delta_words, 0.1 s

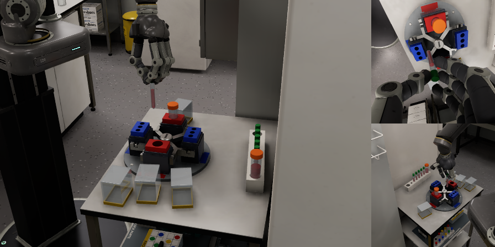R -116 543 1234, 1 95 -31, 85 -17 -50, 10, tips 0 -15 175, 30 10 176, 0 18 179, -30 9 176. Base. Camera 1637, -1 50 87, 100 2 0

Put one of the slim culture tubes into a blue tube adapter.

R left 31 down 29 away 2 cw 3 close 10t500507497i500501500m500489496r500500500 B500500500
